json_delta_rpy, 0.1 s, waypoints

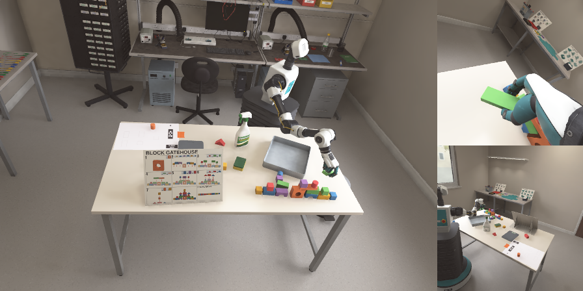R 676 -473 114, 3 0 -100, 97 -25 3, 31, tips 15 23 125, 23 69 126, 6 69 125, -10 42 56, -22 42 51. Base. Camera 871 -1894 1256, -45 63 -63, 76 64 10

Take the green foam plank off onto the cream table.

{"arm": {"position": {"x": 18.6, "y": 17.6, "z": -16.1}, "rotation": {"roll": 6.9, "pitch": -3.0, "yaw": -13.5}, "grip": 0.17, "thumb": {"thumb_x": 1.0, "thumb_y": 10.7, "thumb_z": -2.0}, "index": {"index_x": -0.8, "index_y": -6.2, "index_z": -1.2}, "middle": {"middle_x": -0.5, "middle_y": -4.2, "middle_z": -0.8}, "ring": {"ring_x": -0.5, "ring_y": -0.5, "ring_z": 0.5}, "little": {"little_x": 0.6, "little_y": -0.9, "little_z": 0.7}}, "base": {"forward": 0.7, "left": 0.3, "turn_left": 0.1}}
